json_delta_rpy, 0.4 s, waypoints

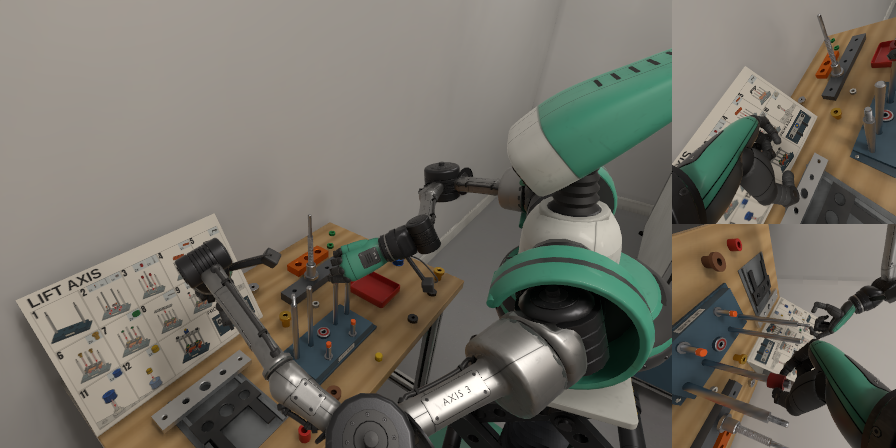R 465 62 955, 71 -31 -63, 39 92 -1, 9, tips 15 31 124, 15 64 125, 7 45 63, -10 42 56, -22 42 51. L 600 277 964, 0 -1 -100, -71 71 -1, 27, tips 16 -18 106, 16 -76 107, 6 -44 74, -10 -41 66, -21 -39 60. Base. Camera 160 678 1498, 39 -77 -51, -89 -46 1

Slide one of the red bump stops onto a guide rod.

{"right": {"position": {"x": 0.0, "y": 0.0, "z": -60.0}, "rotation": {"roll": -2.9, "pitch": -6.5, "yaw": 0.8}, "grip": 0.00, "thumb": {"thumb_x": 0.7, "thumb_y": 8.7, "thumb_z": -2.4}, "index": {"index_x": 2.0, "index_y": -10.0, "index_z": -3.0}, "ring": {"ring_x": 0.0, "ring_y": 1.0, "ring_z": 0.0}, "little": {"little_x": 0.4, "little_y": 0.0, "little_z": -0.2}}, "left": {"position": {"x": 0.4, "y": 0.2, "z": 0.0}, "rotation": {"roll": 0.1, "pitch": 0.2, "yaw": 0.5}, "thumb": {"thumb_x": -0.4, "thumb_y": 0.6, "thumb_z": 0.8}, "index": {"index_x": 0.1, "index_y": -0.3, "index_z": 0.4}, "middle": {"middle_x": 0.0, "middle_y": 0.0, "middle_z": 0.1}, "ring": {"ring_x": 0.1, "ring_y": -0.2, "ring_z": -0.7}, "little": {"little_x": 0.3, "little_y": 0.1, "little_z": 0.1}}, "base": {"forward": 0.2, "left": 0.1, "turn_left": 0.0}}
